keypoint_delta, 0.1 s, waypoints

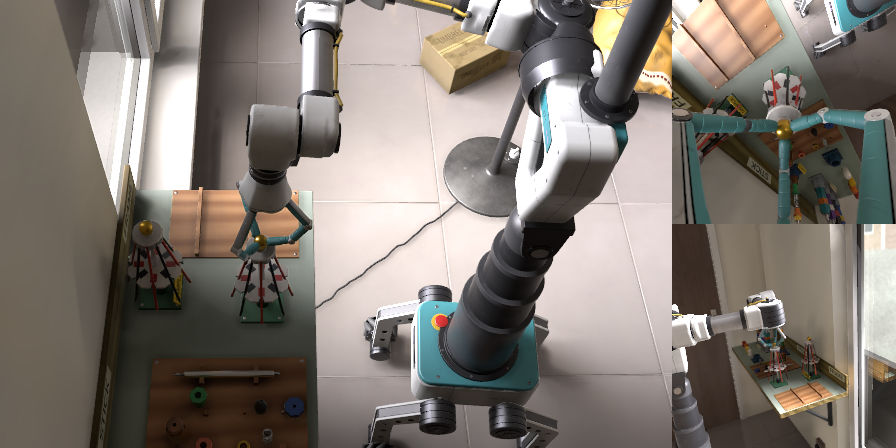R -58 1274 743, -7 99 -13, 48 -8 -87, 19, tips 0 -15 167, 14 8 167, -13 8 165. Base. Camera 1493, 5 84 53, 100 -6 0

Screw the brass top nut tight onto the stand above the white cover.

R506500493510499511460501532t500508495i490495494m507496498 B499500500
